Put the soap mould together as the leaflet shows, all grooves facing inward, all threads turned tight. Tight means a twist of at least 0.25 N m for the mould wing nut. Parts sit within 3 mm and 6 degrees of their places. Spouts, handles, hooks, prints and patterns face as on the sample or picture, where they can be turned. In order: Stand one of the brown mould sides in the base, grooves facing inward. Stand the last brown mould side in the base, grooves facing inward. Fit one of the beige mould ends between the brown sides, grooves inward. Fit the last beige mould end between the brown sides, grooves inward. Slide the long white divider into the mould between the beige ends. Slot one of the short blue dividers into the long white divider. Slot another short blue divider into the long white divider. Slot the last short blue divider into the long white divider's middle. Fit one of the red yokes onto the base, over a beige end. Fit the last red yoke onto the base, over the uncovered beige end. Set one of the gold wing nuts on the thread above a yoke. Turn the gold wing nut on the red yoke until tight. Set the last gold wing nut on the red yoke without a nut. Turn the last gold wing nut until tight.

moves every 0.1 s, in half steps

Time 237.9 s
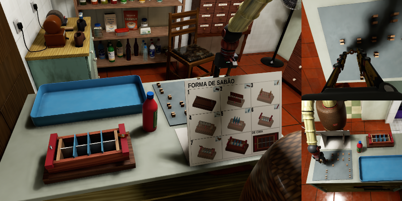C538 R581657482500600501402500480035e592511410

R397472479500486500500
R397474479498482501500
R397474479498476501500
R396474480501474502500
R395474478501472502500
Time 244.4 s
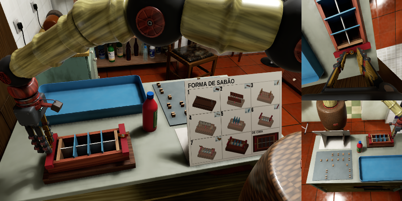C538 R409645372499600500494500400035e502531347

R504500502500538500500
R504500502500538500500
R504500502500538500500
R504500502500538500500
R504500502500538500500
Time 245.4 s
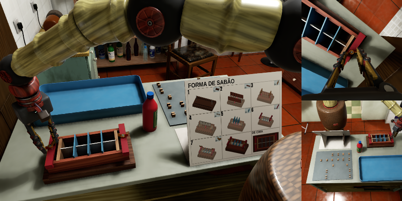C538 R410645373500600499432499427035e503531347

R506500501500536500500
R504500500500522500500
R504500500
R504500500502502499500
hold
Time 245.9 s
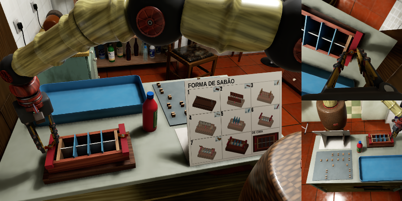C538 R410645373500600499423499436035e503531347

hold
R504500500500500500510
R504500500500500500509
hold
hold
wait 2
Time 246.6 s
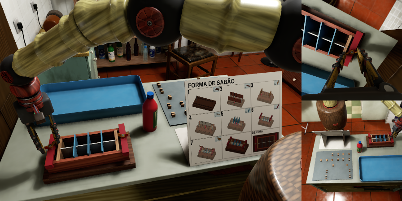C538 R410646374500600499423499436043e503532348

hold
hold
R505490497
R507474493
R511460488500500500460
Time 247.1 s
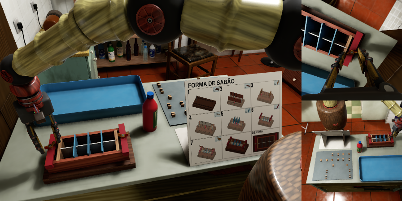C538 R411644373500600499423499436044e503529347

R523466488500500500460
R532484492500500500460
R536496494
R534496493
R534498493500500500460
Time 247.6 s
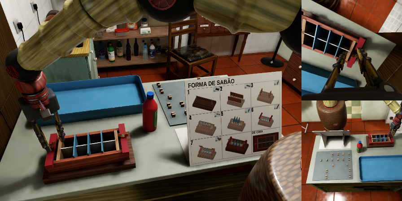C538 R417641371500600499423499436034e507520346

R532498494
R525510494
R511520491
R486518478502496499500
R460506466502492499500
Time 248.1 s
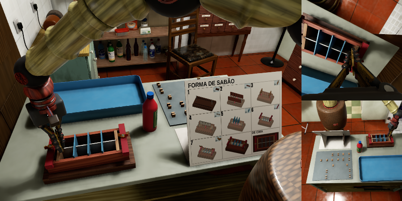C538 R421644368500600500423500436000e508519345

R442496475500490500500
R440496495500490500500
R449496520500490500500
R458494538499492503500
R479496553499492503500
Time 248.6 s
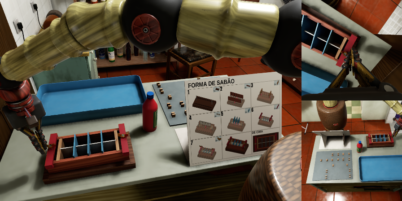C538 R406645369501600500429500429000e501534345

R496494561501490502500
R521496553501490502500
R540494538501490502500
R555494506500490500500
R563496477500490500500
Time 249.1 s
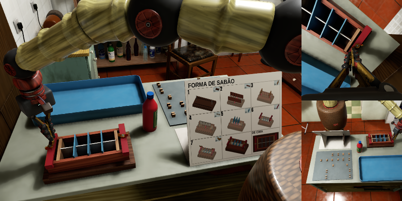C538 R411644380500600500436500423000e504531351

R561496455500490500500
R552496447500490500500
R518494446500492500500
R486498452499492498500
R456498464499490498500
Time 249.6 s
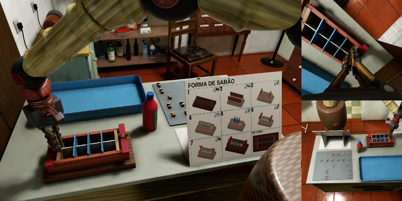C538 R419644368499600500442500418000e507521345

R443498481500490500500
R441496504500490500500
R449496525501490502500
R468496546499490503500
R484494557499490503500
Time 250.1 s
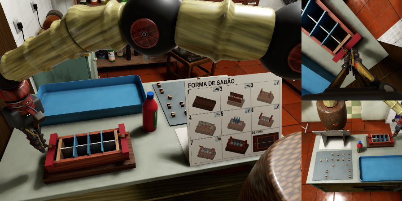C538 R405645370500600500450500413000e500536346

R507494557501490502500
R529496546501492502500
R549494519500492500500
R566494492500490500500
R571494470500490500500
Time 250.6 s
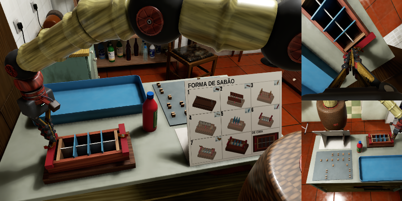C538 R412645379499600500458499409000e504529350

R566496461500490500500
R538496474
R515498490
hold
hold
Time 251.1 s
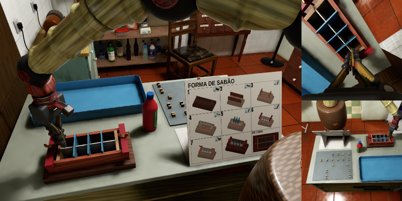C538 R421645374499600500462500408000e508521348

hold
hold
R503492498
R503492498
hold
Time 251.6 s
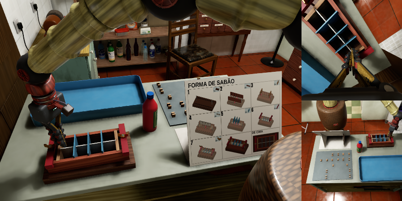C538 R421644374500600500462499408000e508520348

hold
hold
R497496476500496500500
R487496456500492500500
R465494451501490502500
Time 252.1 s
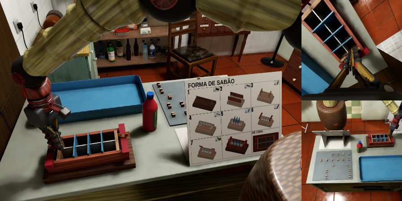C538 R419644369500600500465500406000e507520346

R449496463501490502500
R443496488500490500500
R446498512500490500500
R457498536500490500500
R470496550499490503500
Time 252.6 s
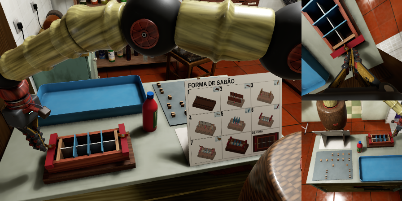C538 R404645370500600500474500404000e501535345

R494496555499490503500
R517494550501492502500
R545494531501492502500
R567496505501490502500
R576494486500490500500
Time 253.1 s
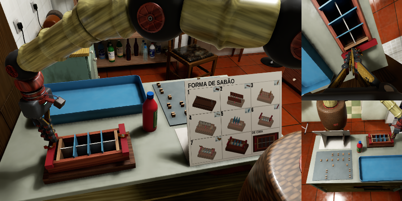C538 R413645378499600500482500402000e504530350

R571494474500490500500
R541494460500490500500
R513498449501490497500
R481502446501490497500
R460506452499490498500
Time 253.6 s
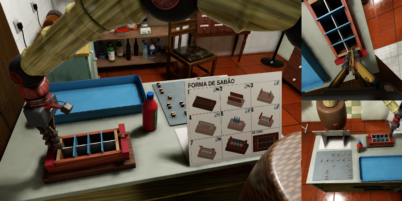C538 R417643368498600501490500400000e507520345

R447506472499490498500
R445506494499490498500
R444498521500490500500
R456502539500490500500
R478500551498490501500
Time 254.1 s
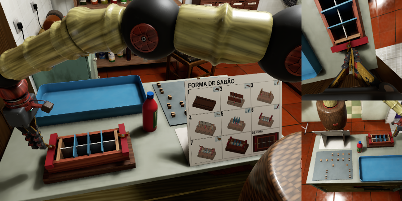C538 R403645371500600500499500400000e500537345

R503500554499490503500
R535494542501492502500
R563492522501492502500
R578490503501490502500
R575494491500490500500
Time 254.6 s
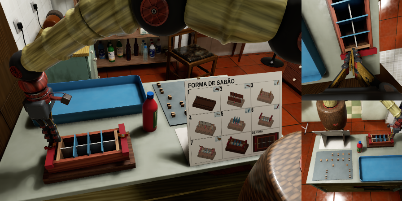C538 R415645378498600500508500400000e505528350

R549496472500490500500
R523500453499490498500
R493500443501490497500
R472502444501490497500
R453500459499490498500
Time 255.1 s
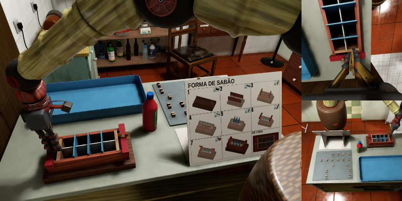C538 R415645367499600500516501401000e506522344

R448492481498492501528
R468480494498494501500
R492468503
R512472523501500502500
R521488541
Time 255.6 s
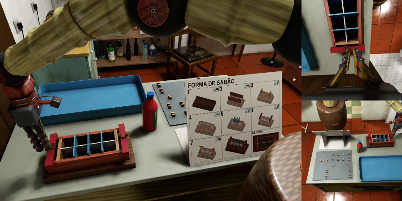C538 R411641368499600500520500402014e504526344

R514498534
R506500513
hold
hold
R504494500500494500500
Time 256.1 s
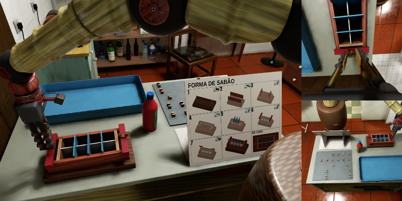C538 R411641371499600500520500402028e504526346

R504496500500486500500
R503498501500480500500
R502498499501474502500
R503496501501470502500
R504496500500470500500
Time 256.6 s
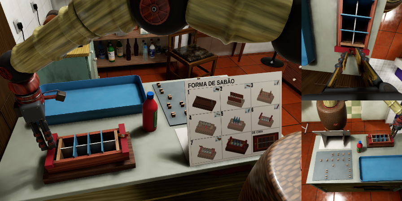C538 R411642372499600500541501409028e504526346

R504504500500478500500
R503510498500486500500
R502516499
R502516499
R504510500
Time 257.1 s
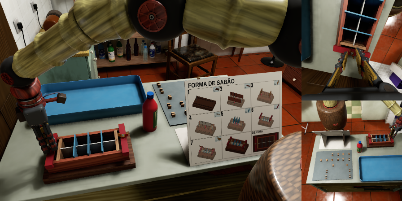C538 R411646372499600500549501413028e504529346

hold
hold
R503496498500500500472
hold
hold
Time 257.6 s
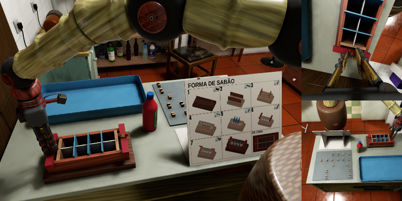C538 R411646372499600500549501413028e503529346

hold
hold
hold
hold
hold
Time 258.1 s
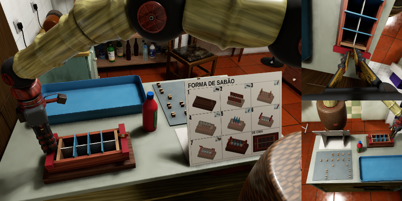C538 R411646372499600500549501413015e503529346

hold
hold
hold
hold
hold
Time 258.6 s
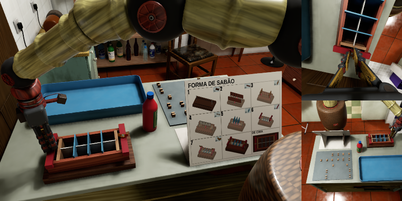C538 R411646372499600500549501413014e503529346

hold
R503496498499540503500
R503496498499580503500
R503496498499600503500
R503496498499602503500
